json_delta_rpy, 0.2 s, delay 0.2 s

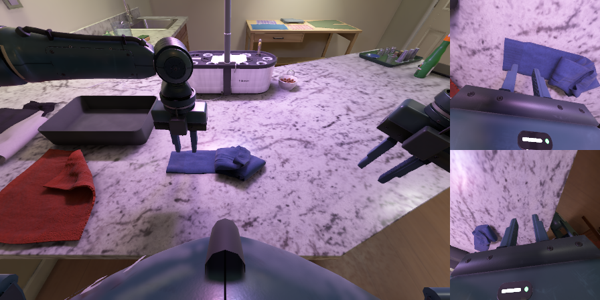R 316 -291 1023, 7 18 -98, -75 -64 -17, 30. L 427 101 973, 0 5 -100, 1 -100 -5, 30. Base. Head 0 46. Camera 110 0 1287, 70 0 -72, 0 -100 0

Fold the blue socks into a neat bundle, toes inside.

{"left": {"position": {"x": 0.2, "y": 5.4, "z": -2.0}, "rotation": {"roll": -0.2, "pitch": -0.1, "yaw": 0.1}}}
